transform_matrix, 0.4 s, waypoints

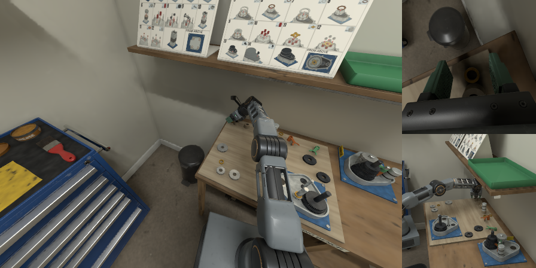R 743 186 840, 26 52 -81, 89 -46 0, 58. Base. Camera 17 189 1408, 67 19 -72, 28 -96 0
matrix: 0.374 0.890 0.262 0.743 0.723 -0.456 0.518 0.186 0.581 -0.004 -0.814 0.840; gripper: 0.058
base: 0.000 0.000 0.000

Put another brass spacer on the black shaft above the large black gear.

matrix: 0.374 0.890 0.262 0.743 0.723 -0.457 0.518 0.185 0.580 -0.004 -0.814 0.834; gripper: 0.042
